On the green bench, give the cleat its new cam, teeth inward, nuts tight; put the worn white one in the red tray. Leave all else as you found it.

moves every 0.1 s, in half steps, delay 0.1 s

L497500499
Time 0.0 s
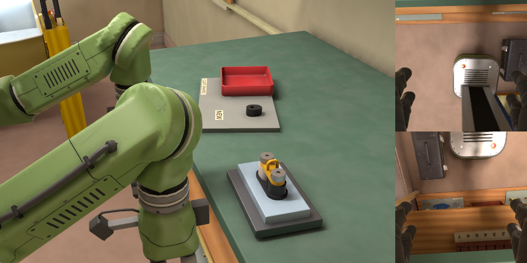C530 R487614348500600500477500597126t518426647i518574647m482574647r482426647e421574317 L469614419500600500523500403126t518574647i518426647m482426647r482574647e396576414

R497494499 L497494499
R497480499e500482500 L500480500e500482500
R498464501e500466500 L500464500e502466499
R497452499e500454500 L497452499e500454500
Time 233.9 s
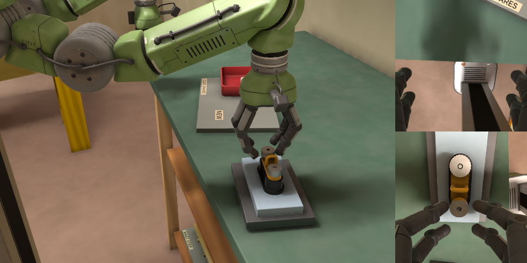C530 R528600411500600500401500490030t518477647i518523647m482522646r482477646e454557417 L466597524500600500529500404126t518574647i518426647m482426647r482574647e394559514

R509496511500508500500
R502498543
R487498538
R474498511
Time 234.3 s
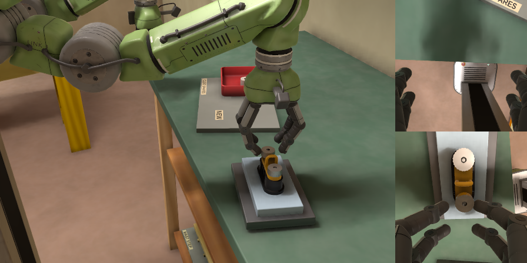C530 R529600416500600500400500493030t518477647i518523647m482522646r482477646e454557418 L466597524500600500529500404126t518574647i518426647m482426647r482574647e394559514

R480498474
R497498451
R514500461
R523500489
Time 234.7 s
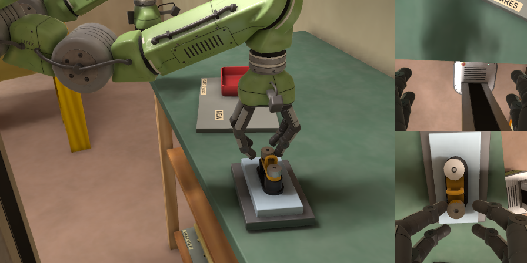C530 R528599409500600500400500493031t518477647i518523647m482522646r482477646e454557417 L466597524500600500529500404126t518574647i518426647m482426647r482574647e394559514

R515500526
R499498549
R479498540
R471498510
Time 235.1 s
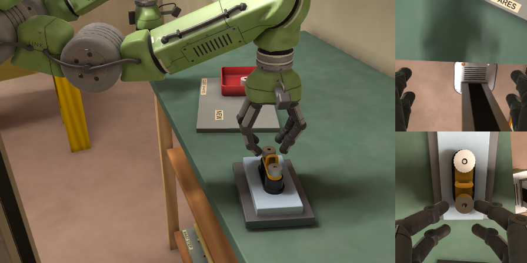C530 R529600416500600500400500493031t518477647i518523647m482522646r482477646e454557418 L466597524500600500529500404126t518574647i518426647m482426647r482574647e394559514

R480498474
R497498451
R513500460
R523500489
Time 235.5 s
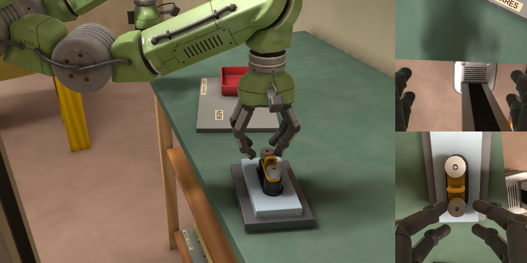C530 R528599409500600500400500493031t518477647i518523647m482522646r482477646e454557417 L466597524500600500529500404126t518574647i518426647m482426647r482574647e394559514

R515500526
R499498549
R482496541
R472496512
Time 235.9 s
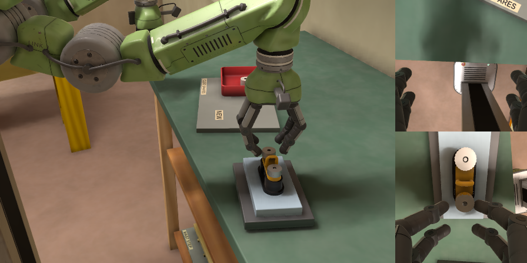C530 R528600416500600500400500493030t518477647i518523647m482522646r482477646e454557418 L466598524500600500529500404126t518574647i518426647m482426647r482574647e394559514

R479498475
R494500450
R513500460
R525500488
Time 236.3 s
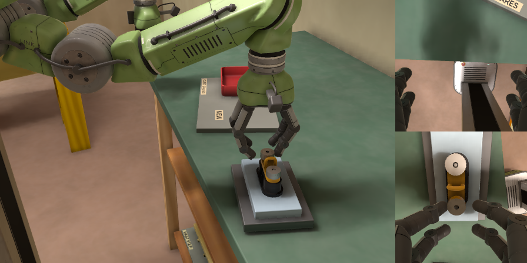C530 R527599409500600500400500493031t518477647i518523647m482522646r482477646e454557417 L466597524500600500529500404126t518574647i518426647m482426647r482574647e394559514

R517500525
R499498549
R480498542
R472498512
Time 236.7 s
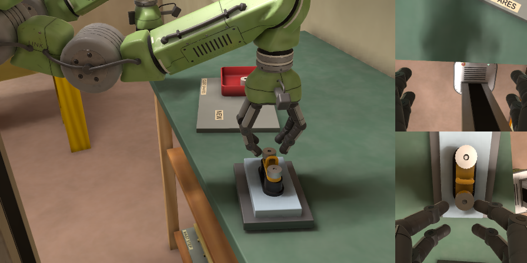C530 R529600416500600500400500493031t518477647i518523647m482522646r482477646e454557418 L466597524500600500529500404126t518574647i518426647m482426647r482574647e394559514

R480498474
R496498449
R514500461
R524500490
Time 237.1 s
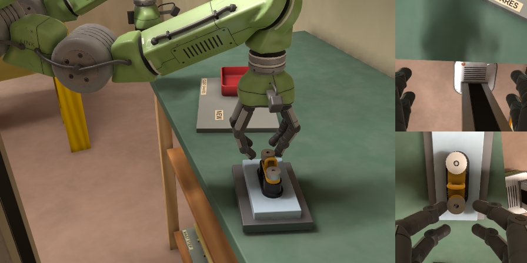C530 R528600409500600500400500493031t518477647i518523647m482522646r482477646e454557417 L466597524500600500529500404126t518574647i518426647m482426647r482574647e394559514

R515500526
R499498549
R482498541
R472498512
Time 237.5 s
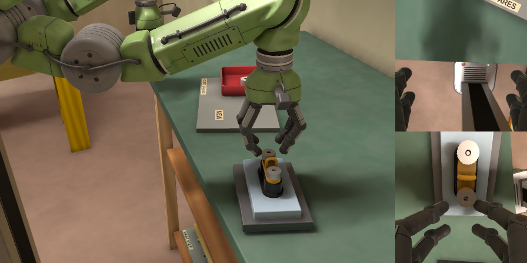C530 R529600416500600500400500493031t518477647i518524647m482522646r482477646e454557418 L466597524500600500529500404126t518574647i518426647m482426647r482574647e394559514

R480498474
R494498450
R513500462
R523500489
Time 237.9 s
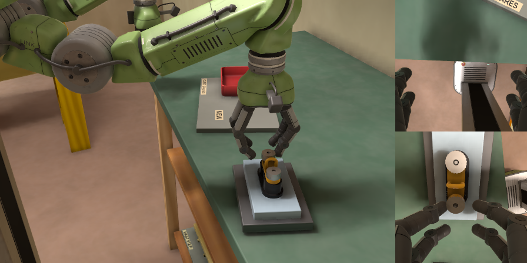C530 R528600409500600500400500493031t518476647i518523647m482522646r482477646e454557417 L466597524500600500529500404126t518574647i518426647m482426647r482574647e394559514

R517498525
R501498548
R488498535i500497499
R482498506
